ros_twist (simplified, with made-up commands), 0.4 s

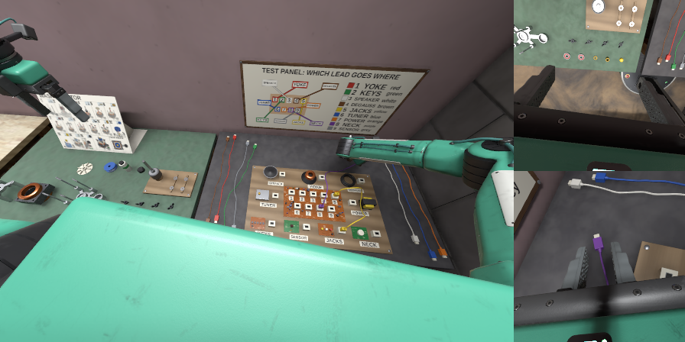R 716 -384 97, 42 -64 -64, -86 -51 -5, 30. L 378 582 466, 0 0 -100, 0 -100 0, 110. Base. Camera 123 15 762, 52 11 -85, 20 -98 0

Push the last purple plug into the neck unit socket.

right_twist: {linear: {x: 0.031, y: -0.016, z: -0.051}, angular: {x: -0.12, y: 0.06, z: 0.12}}
right_gripper: {position: 0.030}
left_twist: {linear: {x: -0.001, y: 0.000, z: 0.000}, angular: {x: 0.00, y: 0.00, z: 0.00}}
left_gripper: {position: 0.110}
cmd_vel: {linear: {x: 0.000, y: 0.000}, angular: {z: 0.000}}
